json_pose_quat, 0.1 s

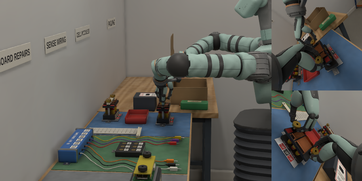R 542 -12 104, -1 -1 -100, 88 48 -1, 22, tips 12 22 104, 20 57 105, 5 57 105. L 517 91 105, 0 1 -100, -40 92 1, 23, tips 14 -23 104, 21 -59 105, 5 -58 105. Base. Camera -158 1972 588, 39 -90 -21, -92 -39 -2
{"right": {"position": [0.542, -0.012, 0.104], "rotation": [0.001, -0.510, -0.860, 0.004], "gripper": 0.022, "thumb": [0.012, 0.022, 0.104], "index": [0.020, 0.057, 0.105], "middle": [0.005, 0.057, 0.105]}, "left": {"position": [0.517, 0.091, 0.105], "rotation": [0.002, -0.203, 0.979, 0.004], "gripper": 0.023, "thumb": [0.014, -0.023, 0.104], "index": [0.021, -0.059, 0.105], "middle": [0.005, -0.058, 0.105]}, "base": [0.000, 0.000, 0.000]}

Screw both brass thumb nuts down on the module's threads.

{"right": {"position": [0.543, -0.014, 0.105], "rotation": [0.002, -0.312, -0.950, 0.000], "gripper": 0.027, "thumb": [0.013, 0.020, 0.104], "index": [0.020, 0.061, 0.105], "middle": [0.005, 0.060, 0.104]}, "left": {"position": [0.516, 0.091, 0.105], "rotation": [-0.002, -0.406, 0.914, 0.001], "gripper": 0.027, "thumb": [0.014, -0.021, 0.104], "index": [0.020, -0.060, 0.105], "middle": [0.005, -0.060, 0.105]}}
